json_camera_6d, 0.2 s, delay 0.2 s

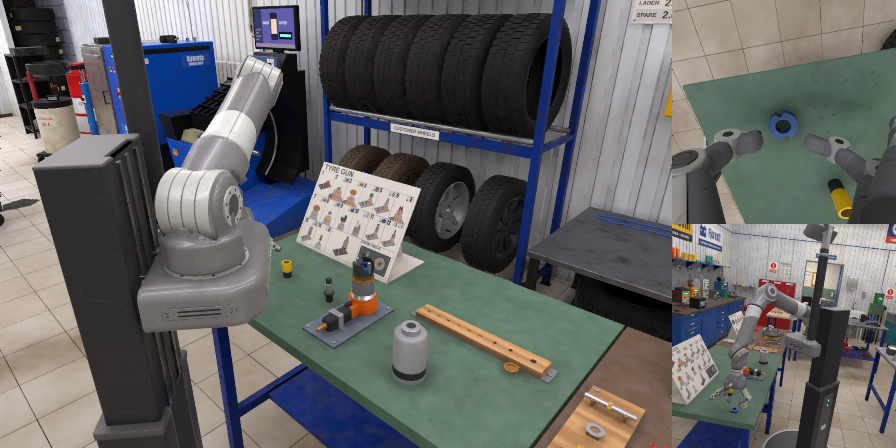R -307 106 1530, 2 91 40, 85 -23 48, 47, tips 0 -36 158, 30 125 157, 0 34 160, -30 122 159. Base. Camera 752, -2 -91 -40
{"arm": {"position": [-0.307, 0.106, 1.530], "rotation": [-0.529, -0.331, 0.781, 0.848, -0.232, 0.476], "gripper": 0.047, "thumb": [0.000, -0.036, 0.158], "index": [0.030, 0.125, 0.157], "middle": [0.000, 0.034, 0.160], "ring": [-0.030, 0.122, 0.159]}, "base": [0.000, 0.000, 0.000]}

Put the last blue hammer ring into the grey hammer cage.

{"arm": {"position": [-0.306, 0.117, 1.536], "rotation": [-0.529, -0.332, 0.781, 0.848, -0.232, 0.476], "gripper": 0.047, "thumb": [0.000, -0.036, 0.158], "index": [0.030, 0.124, 0.157], "middle": [0.000, 0.034, 0.160], "ring": [-0.030, 0.126, 0.156]}, "base": [0.000, 0.000, 0.000]}
